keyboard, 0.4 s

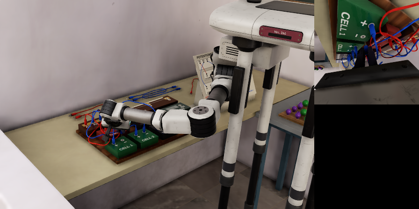R -133 778 1403, 12 74 66, -98 -1 18, 11. Base. Camera 1676, 1 42 91, 100 -3 0

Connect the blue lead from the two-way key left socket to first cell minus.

> d3 f6 s2 i1 l1 x11
